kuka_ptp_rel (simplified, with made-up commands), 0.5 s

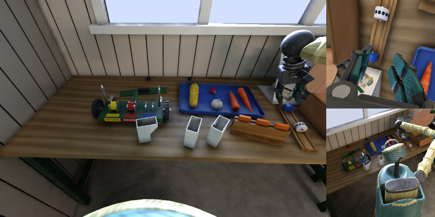R joints 114 43 72 96 90 100 -138, 795 -282 112, 8 -36 -93, -12 92 -37, 46. Torso joints 419. Base. Camera 128 30 494, 69 28 -67, 38 -93 0

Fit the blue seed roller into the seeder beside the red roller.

PTP_REL {A1 -0.72, A2 0.31, A3 -1.08, A4 -1.16, A5 -1.22, A6 -0.71, A7 -3.37}
